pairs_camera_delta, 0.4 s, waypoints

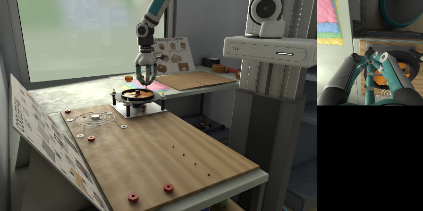R -64 -117 1266, -1 94 33, -36 31 -88, 10, tips 0 -12 147, 13 -5 146, 9 12 146, -8 10 147, -11 -4 146. Base. Camera 1243, 1 -94 -33

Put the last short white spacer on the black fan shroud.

position x=+0 y=+4 z=-1 grip=-10 thumb thumb_x=-1 thumb_y=+12 thumb_z=-6 index index_x=-14 index_y=+3 index_z=-8 middle middle_x=-7 middle_y=-11 middle_z=-7 ring ring_x=+7 ring_y=-12 ring_z=-8 little little_x=+9 little_y=+4 little_z=-5 | base forward=+0 left=+0 turn_left=+0.0
